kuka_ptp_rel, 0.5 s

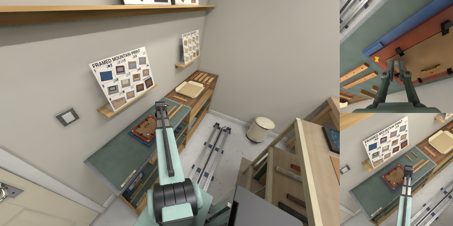R joints 48 85 64 64 4 -74 162, 485 -459 65, 18 -10 -98, 50 86 0, 13. Torso joints 664. Base. Head -56 42. Camera 1 100 841, 41 -62 -67, -83 -55 0

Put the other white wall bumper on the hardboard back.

PTP_REL {A1 -0.21, A2 -0.89, A3 3.1, A4 3.1, A5 -0.03, A6 0.90, A7 0.15}
GRIP(0.2)
